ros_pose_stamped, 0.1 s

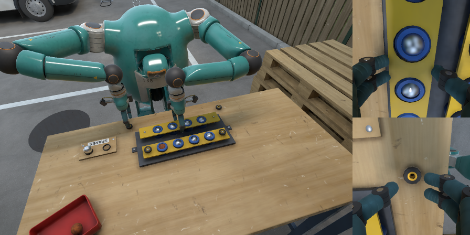R 281 -172 903, 0 0 -100, -100 1 0, 33, tips 0 -26 146, 12 25 146, -12 25 146. L 366 48 898, 0 3 -100, 100 0 0, 52, tips 0 34 146, 12 -35 146, -12 -34 145. Base. Camera 924 -73 1493, -70 14 -70, 24 97 -5
right_pose: {position: {x: 0.2812, y: -0.1717, z: 0.9027}, orientation: {x: -0.704, y: 0.710, z: -0.001, w: 0.000}}
right_gripper: {position: 0.0333}
right_thumb: {thumb_x: 0.0000, thumb_y: -0.0259, thumb_z: 0.1458}
right_index: {index_x: 0.0115, index_y: 0.0245, index_z: 0.1462}
right_middle: {middle_x: -0.0115, middle_y: 0.0246, middle_z: 0.1461}
left_pose: {position: {x: 0.3664, y: 0.0477, z: 0.8984}, orientation: {x: -0.708, y: -0.706, z: -0.008, w: 0.011}}
left_gripper: {position: 0.0518}
left_thumb: {thumb_x: 0.0000, thumb_y: 0.0344, thumb_z: 0.1455}
left_index: {index_x: 0.0115, index_y: -0.0346, index_z: 0.1464}
left_middle: {middle_x: -0.0115, middle_y: -0.0344, middle_z: 0.1454}
base: {forward: 0.0000, left: 0.0000, turn_left: 0.000}

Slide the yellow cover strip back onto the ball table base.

right_pose: {position: {x: 0.2811, y: -0.1715, z: 0.9025}, orientation: {x: -0.704, y: 0.710, z: -0.001, w: 0.000}}
right_gripper: {position: 0.0335}
right_thumb: {thumb_x: 0.0000, thumb_y: -0.0258, thumb_z: 0.1459}
right_index: {index_x: 0.0115, index_y: 0.0249, index_z: 0.1463}
right_middle: {middle_x: -0.0115, middle_y: 0.0257, middle_z: 0.1463}
left_pose: {position: {x: 0.3664, y: 0.0477, z: 0.8934}, orientation: {x: -0.708, y: -0.706, z: -0.008, w: 0.011}}
left_gripper: {position: 0.0365}
left_thumb: {thumb_x: 0.0000, thumb_y: 0.0134, thumb_z: 0.1395}
left_index: {index_x: 0.0115, index_y: -0.0186, index_z: 0.1434}
left_middle: {middle_x: -0.0115, middle_y: -0.0184, middle_z: 0.1424}
base: {forward: 0.0001, left: 0.0000, turn_left: 0.000}
